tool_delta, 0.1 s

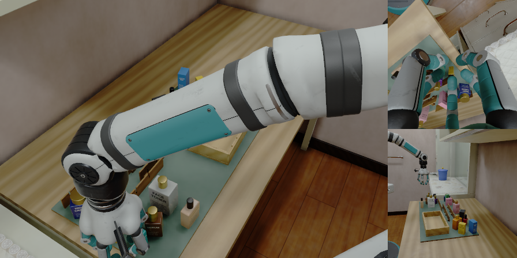R -133 602 322, 0 100 0, -87 0 49, 31, tips 0 -24 146, 22 -7 146, 13 19 146, -14 19 146, -22 -7 146. Base. Camera 1545, 1 69 73, 100 -1 0

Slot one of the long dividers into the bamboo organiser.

R500500510500500500501t500500500i500500500m500500500r499500500l500500500
